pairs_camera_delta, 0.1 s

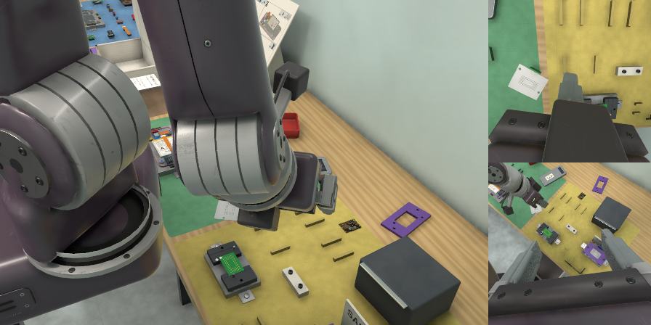R 42 35 526, 23 21 95, 96 12 -26, 94. L 23 73 891, 32 75 59, 26 52 -81, 0. Base. Camera 674, 0 -80 -60

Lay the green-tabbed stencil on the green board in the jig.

R: position x=+0 y=+0 z=+0 rotation rx=+0.0 ry=+0.0 rz=+0.0 | L: position x=+0 y=+0 z=+0 rotation rx=-0.1 ry=+0.1 rz=+0.1 | base forward=+0 left=+0 turn_left=+0.0
